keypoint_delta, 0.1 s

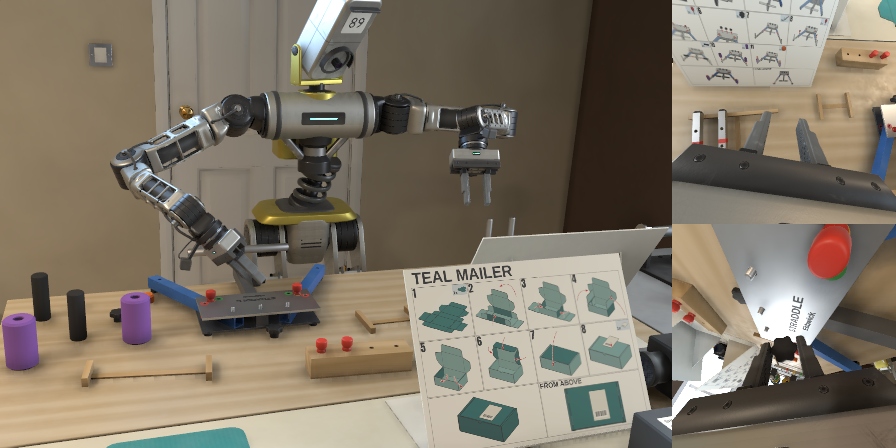R -156 577 1504, 71 71 -2, -43 45 78, 34. L 345 417 1649, 3 81 -59, -100 1 -5, 36. Base. Camera 670, 1 28 96, 100 -4 0

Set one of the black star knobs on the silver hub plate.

R500497500507494519493508481 L500500500 B500500500
